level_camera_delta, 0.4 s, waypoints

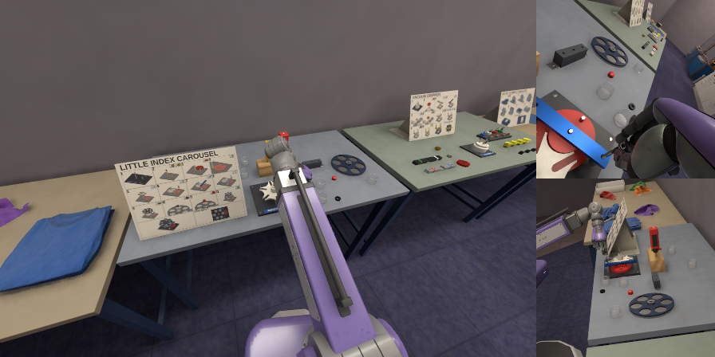R 122 520 536, -5 100 -1, 96 5 28, 3, tips 15 40 121, 23 61 122, 6 56 123, -8 30 70, -17 31 62. Base. Camera 644, 0 67 74, 100 0 0

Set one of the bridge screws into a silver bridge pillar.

R498508499501500490497t500502499i499499500m500498499r500500499l500500501 B500500500
